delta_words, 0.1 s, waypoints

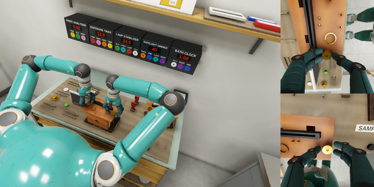R -69 676 538, 0 100 0, 97 0 -23, 32, tips 0 -25 145, 12 25 146, -12 23 146. L -225 671 593, 0 100 0, -42 0 -91, 23, tips 0 21 144, 12 -19 146, -12 -19 145. Base. Camera 823, 9 68 73, 99 -13 0

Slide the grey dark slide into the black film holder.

R left 1 up 23 away 1 ccw 1 close 1t500500500i500500500m500500500 L left 5 up 20 away 3 ccw 1 open 3t500502501i500497500m500498501 B500500500
